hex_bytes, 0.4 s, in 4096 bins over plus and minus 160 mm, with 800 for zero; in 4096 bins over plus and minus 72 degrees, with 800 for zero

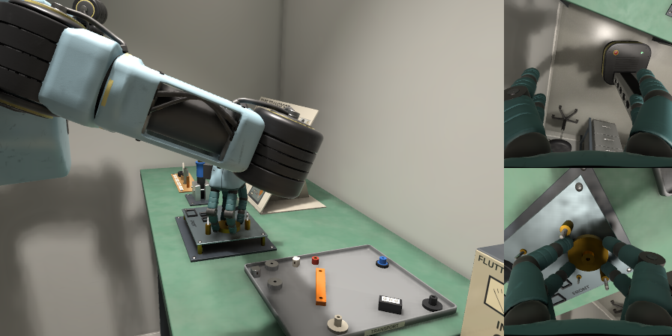R -44 322 760, 0 100 0, -26 0 -96, 34, tips 19 -25 130, 19 25 131, -19 25 130, -19 -25 130. L -405 100 1032, 0 100 0, 58 0 -81, 112, tips 19 66 131, 19 -66 131, -19 -66 131, -19 66 131. Base. Camera 373, 0 26 97, 100 -2 0

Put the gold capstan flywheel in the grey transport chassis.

806807831800800800BFB80478A8188008B68308008B8833800745834800800800800800800000800800800800800800800800800800800800800800800
